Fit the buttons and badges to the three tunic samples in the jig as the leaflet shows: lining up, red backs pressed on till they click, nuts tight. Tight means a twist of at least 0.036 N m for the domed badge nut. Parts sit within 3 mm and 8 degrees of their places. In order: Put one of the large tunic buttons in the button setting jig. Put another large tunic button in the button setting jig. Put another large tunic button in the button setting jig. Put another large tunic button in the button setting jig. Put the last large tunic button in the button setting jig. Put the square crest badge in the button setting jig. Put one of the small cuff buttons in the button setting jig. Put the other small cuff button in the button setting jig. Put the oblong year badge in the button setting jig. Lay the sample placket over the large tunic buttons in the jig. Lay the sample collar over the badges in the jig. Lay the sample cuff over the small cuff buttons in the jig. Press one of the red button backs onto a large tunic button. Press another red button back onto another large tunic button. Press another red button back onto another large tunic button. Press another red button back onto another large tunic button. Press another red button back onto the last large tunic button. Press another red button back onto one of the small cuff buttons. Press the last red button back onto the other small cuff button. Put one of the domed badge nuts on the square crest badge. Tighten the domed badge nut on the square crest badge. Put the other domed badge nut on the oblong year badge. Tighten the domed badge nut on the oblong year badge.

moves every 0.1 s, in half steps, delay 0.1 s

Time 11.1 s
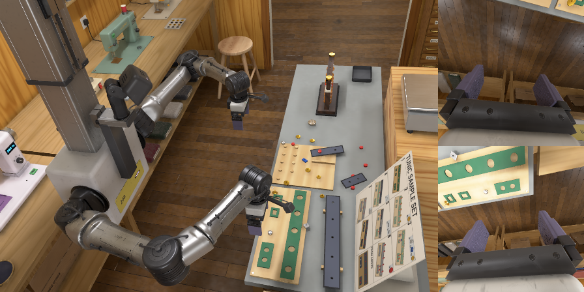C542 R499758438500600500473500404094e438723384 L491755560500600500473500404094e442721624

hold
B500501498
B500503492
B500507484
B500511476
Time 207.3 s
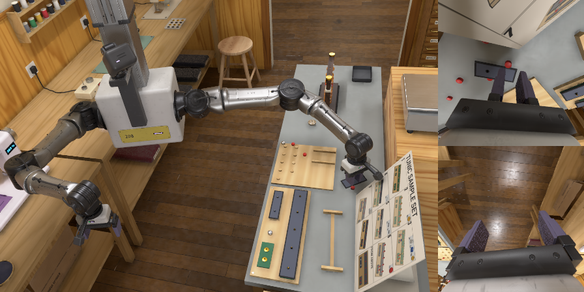C542 R373758436500600500400500499094e305723480 L595802510499600500409499459023e542735569

L504520499
L502516500
L500512500
L498510500
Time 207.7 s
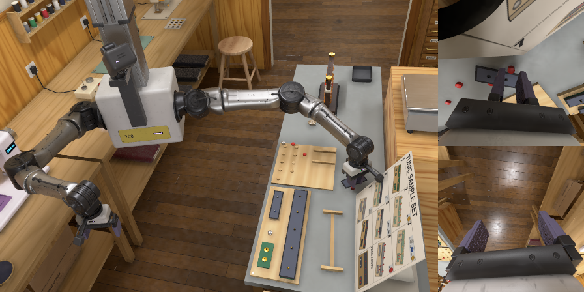C542 R373758436500600500400500499094e305723480 L596806510500600500409500458023e542737567

hold
L500502498
hold
hold
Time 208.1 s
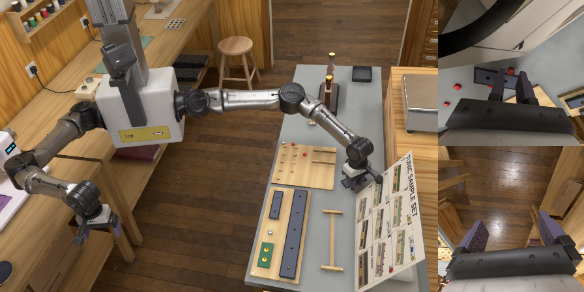C542 R373758436500600500400500499094e305723480 L596807510500600500409500458023e542738567

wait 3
L500502500
L498506500
L498516500
L500524500
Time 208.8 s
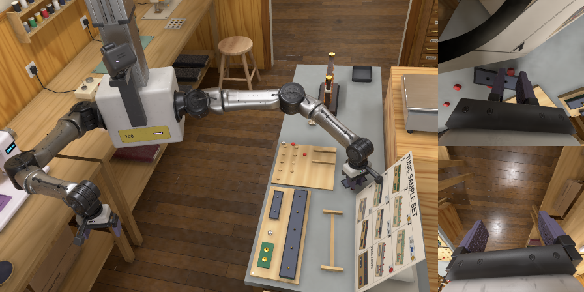C542 R373758436500600500400500499094e305723480 L596808510500600500409500458023e542738566

L500524500
L500520500
L500514500
hold
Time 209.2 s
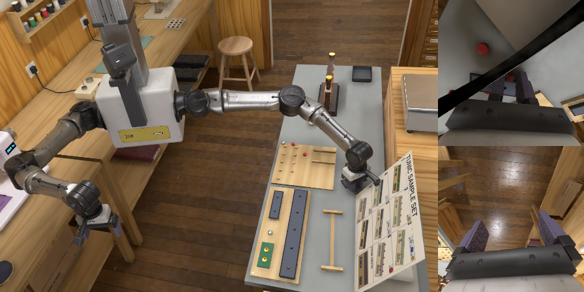C542 R373758436500600500400500499094e305723480 L596812510500600500409500458023e542740565

L500502500
L500500500500500500487
L500500500
hold
hold
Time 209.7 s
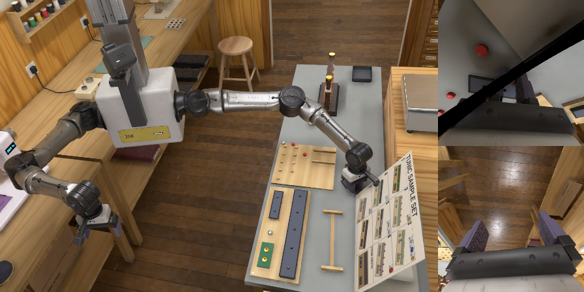C542 R373758436500600500400500499094e305723480 L596813510500600500409500458023e542740565

hold
hold
L500498500
L500490500
L500476500
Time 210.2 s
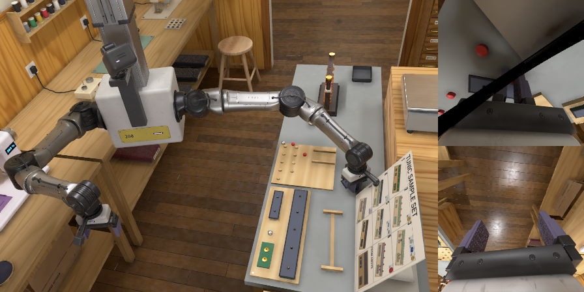C542 R373758436500600500400500499094e305723480 L596813510500600500409500458015e542740565

L500452500
L496436499
L479446493
L459470484
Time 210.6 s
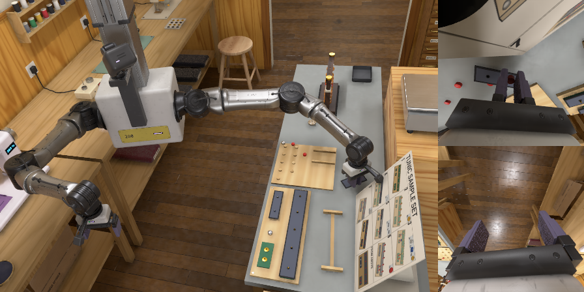C542 R373758436500600500400500499094e305723480 L595804510500600500409500458015e542736568

L442498477
L434518474
L451532480
L474538489
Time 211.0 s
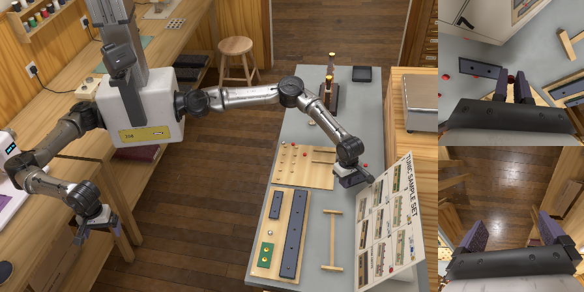C542 R373758436500600500400500499094e305723480 L584802505500600500409500458015e542733571

L491540496
L498538500
L500530500
L500520500
